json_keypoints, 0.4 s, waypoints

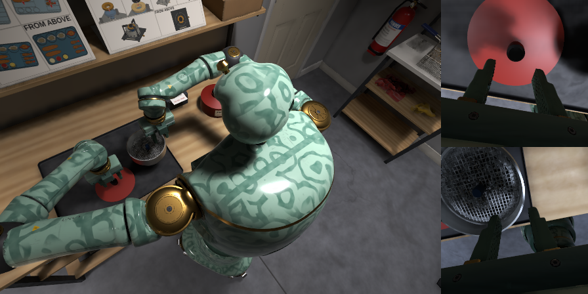R 381 120 180, -1 0 -100, 0 -100 0, 36. L 369 344 78, 0 0 -100, 0 -100 0, 49. Base. Camera -68 267 900, 35 -38 -86, -59 -80 11
{"right": {"points": [381.9, 120.7, 299.6, 381.2, 148.3, 179.5, 381.2, 92.4, 179.7]}, "left": {"points": [369.3, 343.8, 198.5, 369.0, 309.6, 78.5, 369.0, 378.4, 78.5]}, "base": [0.0, 0.0, 0.000]}

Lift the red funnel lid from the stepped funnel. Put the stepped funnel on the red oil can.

{"right": {"points": [409.1, 104.2, 273.2, 408.3, 131.9, 153.1, 408.3, 75.9, 153.3]}, "left": {"points": [381.9, 344.5, 166.8, 381.5, 310.4, 46.8, 381.5, 379.2, 46.9]}}
